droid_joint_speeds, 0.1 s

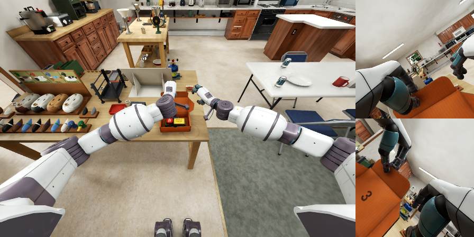R joints 57 51 -71 104 -29 -24 85, 768 -133 998, 68 23 -70, 57 43 70, 50, tips 21 23 154, 30 93 154, 6 94 154. L joints 53 32 -63 112 -18 -73 73, 744 36 1049, 64 2 -77, -77 -2 -64, 0, tips 22 -48 153, 30 -68 156, 5 -69 154. Torso joints 559. Base. Head 0 50. Camera 117 0 1535, 64 0 -77, 0 -100 0

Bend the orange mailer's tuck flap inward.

[0.01, 0.00, 0.00, 0.00, 0.01, -0.01, -0.01, 0.58, 0.000, 0.000, 0.000, 0.000, 0.000, 0.000, 0.000, 0.000, 0.000, -0.22, 0.04, -0.22, -0.09, -1.20, 0.18, 0.64, 1.00, 0.000, 0.000, 0.000, 0.000, 0.000, 0.000, 0.003, 0.013, -0.003, -0.002, 0.000, 0.000, 0.00, 0.00, 0.00]
